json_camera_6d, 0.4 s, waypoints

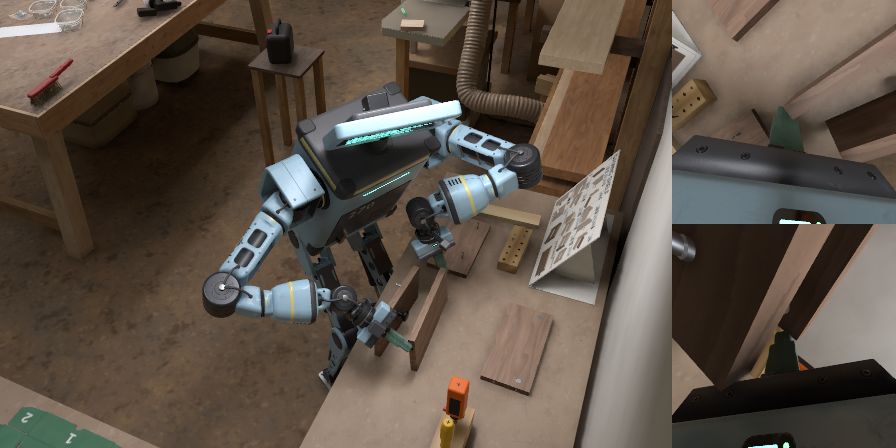R 184 319 1729, 81 59 3, 59 -79 -16, 0. L 313 129 1928, 39 77 51, -89 45 2, 0. Base. Camera 2312, -5 -73 -68
{"right": {"position": [0.184, 0.319, 1.729], "rotation": [0.065, -0.147, 0.987, 0.586, -0.795, -0.157], "gripper": 0.000}, "left": {"position": [0.313, 0.129, 1.928], "rotation": [0.216, 0.461, -0.861, -0.894, 0.447, 0.015], "gripper": 0.000}, "base": [0.000, 0.000, 0.000]}

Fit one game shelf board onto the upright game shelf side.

{"right": {"position": [0.178, 0.315, 1.735], "rotation": [0.056, -0.154, 0.986, 0.578, -0.800, -0.158], "gripper": 0.000}, "left": {"position": [0.305, 0.130, 1.928], "rotation": [0.214, 0.455, -0.865, -0.897, 0.442, 0.010], "gripper": 0.000}, "base": [0.000, 0.000, 0.000]}
